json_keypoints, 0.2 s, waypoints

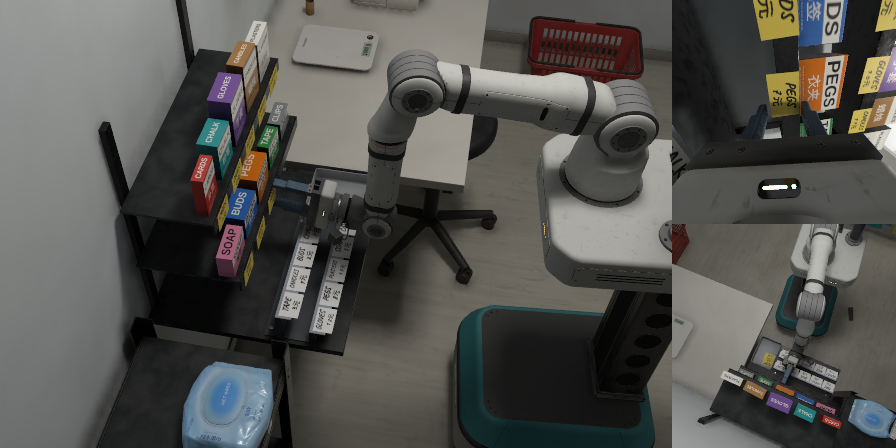R 721 21 146, 98 -11 15, -15 2 99, 48. Camera 487 1201 1446, 6 -65 -76, -100 -9 0
{"arm": {"points": [603.1, 34.0, 128.1, 726.1, 20.8, 112.3, 716.2, 21.9, 179.2]}}

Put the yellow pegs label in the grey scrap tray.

{"arm": {"points": [605.9, 33.4, 132.3, 728.8, 20.3, 116.0, 719.2, 21.2, 182.9]}}
